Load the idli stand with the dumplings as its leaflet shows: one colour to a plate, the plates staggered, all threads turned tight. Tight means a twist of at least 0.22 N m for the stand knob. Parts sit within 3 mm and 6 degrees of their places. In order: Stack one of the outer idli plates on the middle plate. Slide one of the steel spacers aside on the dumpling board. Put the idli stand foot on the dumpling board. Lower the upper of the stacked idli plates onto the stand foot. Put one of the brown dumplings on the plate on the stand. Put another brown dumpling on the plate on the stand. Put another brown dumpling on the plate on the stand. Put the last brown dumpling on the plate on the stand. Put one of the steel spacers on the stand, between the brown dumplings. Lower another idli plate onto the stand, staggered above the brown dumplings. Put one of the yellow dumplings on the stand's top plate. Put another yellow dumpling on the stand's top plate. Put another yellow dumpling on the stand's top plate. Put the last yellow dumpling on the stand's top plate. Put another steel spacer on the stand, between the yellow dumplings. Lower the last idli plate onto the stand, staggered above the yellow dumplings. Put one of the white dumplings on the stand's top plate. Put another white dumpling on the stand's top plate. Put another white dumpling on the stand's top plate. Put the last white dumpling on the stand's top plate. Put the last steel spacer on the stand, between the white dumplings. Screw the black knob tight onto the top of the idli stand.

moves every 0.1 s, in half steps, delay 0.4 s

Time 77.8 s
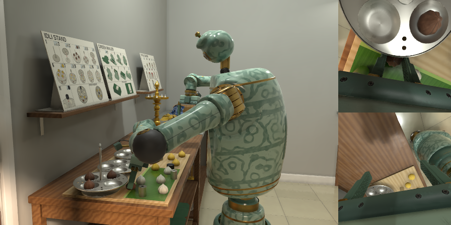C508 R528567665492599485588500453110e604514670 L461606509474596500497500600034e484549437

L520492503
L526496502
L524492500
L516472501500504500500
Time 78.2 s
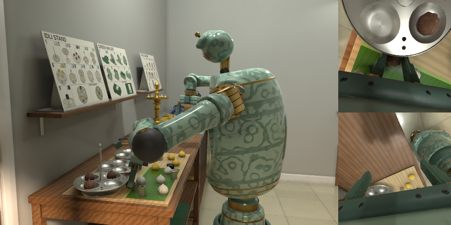C508 R528567665492599485588500453110e604514670 L462604508474596499497500600034e484548437

L502448500500512498500
L484442493500532498500
L467448484500552500500
L444454469500562500500
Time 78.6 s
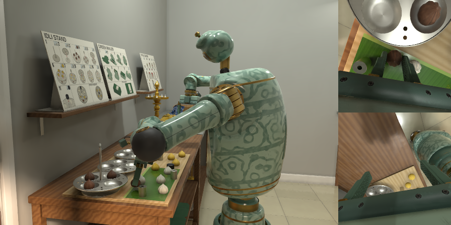C508 R528567665492599485588500453110e604514670 L467601509474596500498500600034e483547437

L427462461500564500500
L431478462500566500500
L446498471500564502500
L467522482500552502500
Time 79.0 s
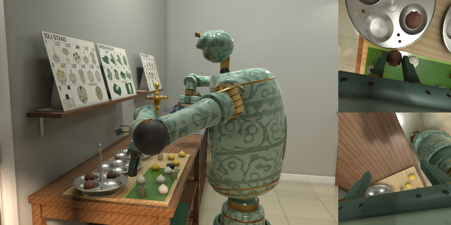C508 R528567665492599485588500453110e605514670 L460590506476597508530500595034e487540431

L485538491500538502500
L496530498500522502500
hold
hold
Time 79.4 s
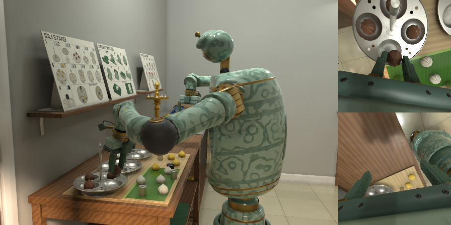C508 R528567665492599485588500453110e605514670 L448589499481597518568500573034e492540426

hold
hold
L498512498
L496524496
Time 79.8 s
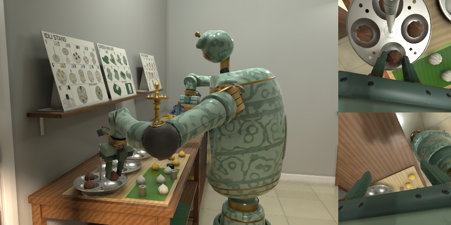C508 R528567665492599485588500453110e605514670 L448593499482596520575500566034e492542426

L498528496
L500524500500500500507
L500514500
hold
hold
